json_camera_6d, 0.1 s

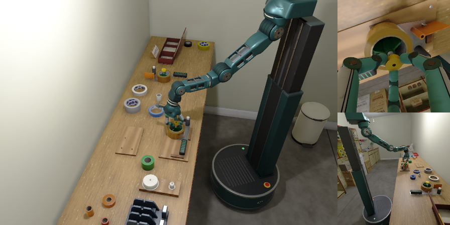R 42 57 1736, 21 64 74, 82 -53 23, 26, tips 0 -22 151, 18 10 152, -18 10 152. Base. Camera 1290, 1 -75 -66
{"arm": {"position": [0.042, 0.057, 1.736], "rotation": [-0.540, -0.557, 0.631, 0.816, -0.530, 0.230], "gripper": 0.026, "thumb": [0.000, -0.022, 0.151], "index": [0.018, 0.010, 0.152], "middle": [-0.018, 0.010, 0.152]}, "base": [0.000, 0.000, 0.000]}

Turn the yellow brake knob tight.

{"arm": {"position": [0.042, 0.058, 1.736], "rotation": [-0.536, -0.558, 0.634, 0.817, -0.531, 0.224], "gripper": 0.011, "thumb": [0.000, -0.015, 0.149], "index": [0.007, 0.005, 0.147], "middle": [-0.007, 0.004, 0.146]}, "base": [0.000, 0.000, 0.000]}
